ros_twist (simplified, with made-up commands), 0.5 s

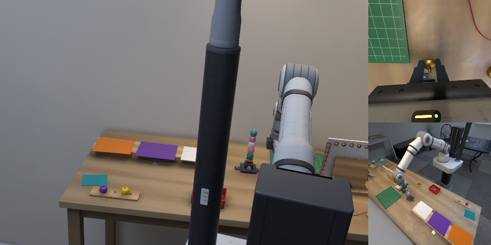R 733 44 834, 0 0 -100, -98 -21 0, 24. Camera -706 45 1588, 89 22 -40, 27 -96 7

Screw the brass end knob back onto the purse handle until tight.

twist: {linear: {x: -0.001, y: 0.025, z: 0.226}, angular: {x: 0.00, y: -0.01, z: 0.88}}
gripper: {position: 0.000}
